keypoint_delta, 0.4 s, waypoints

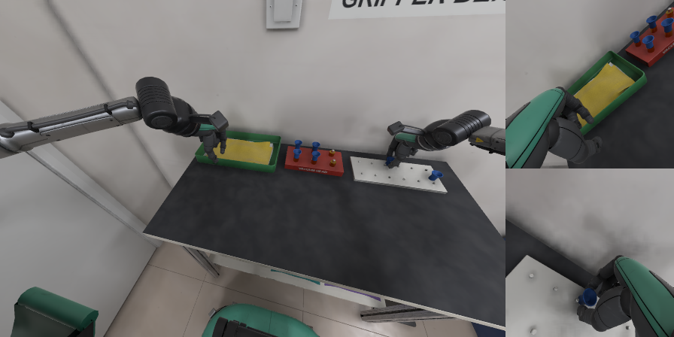R 442 419 406, 0 100 -1, 30 1 95, 10, tips 15 28 124, 16 63 126, 7 43 75, -10 40 66, -21 39 60. L -112 317 358, 0 100 0, -36 0 -93, 12, tips 15 -27 124, 15 -66 126, 6 -43 74, -10 -40 66, -21 -39 60. Base. Head 14 35. Camera 446, -4 73 68, 100 5 0

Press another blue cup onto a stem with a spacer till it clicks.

R500500500503500510497500490t500505500i501492500m500500500r500499500l500500500 L500500500498499496502500504t500500500i500500499m500500500r500500499l500500500 B500500500 E500499
